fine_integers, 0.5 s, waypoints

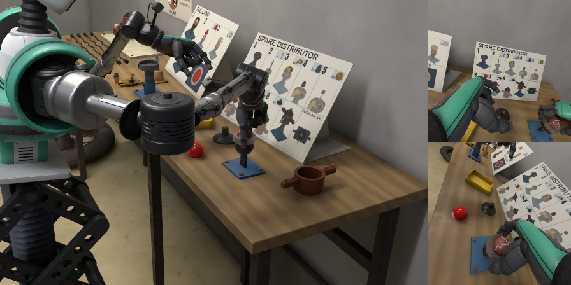R 508 -214 95, 0 -2 -100, 56 83 -2, 65, tips 15 7 124, 24 86 125, 6 87 126, -10 40 66, -21 39 60. L 487 22 217, 25 -71 -66, -94 -33 0, 49, tips 15 -3 125, 15 -91 125, 6 -43 74, -10 -40 66, -22 -39 60. Base. Camera -123 -1239 646, 42 80 -43, 89 -46 1
50766,-21397,9454,9242,29993,-324,6466,1471,712,12439,2403,8646,12549,644,8712,12554,-989,4026,6625,-2118,3882,5983,48683,2182,21747,20418,-14422,9187,4853,1537,-345,12468,1505,-9054,12546,628,-4342,7411,-985,-3994,6647,-2158,-3896,6012,0,0,0

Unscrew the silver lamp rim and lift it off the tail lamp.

50732,-21259,9625,21838,22484,-279,6449,1463,743,12439,2401,8625,12545,644,8694,12552,-999,4062,6566,-2090,3873,5985,48693,2223,21780,20431,-14419,9190,4836,1527,-314,12465,1510,-9061,12543,599,-4382,7361,-986,-3995,6656,-2070,-3832,6038,16,3,2
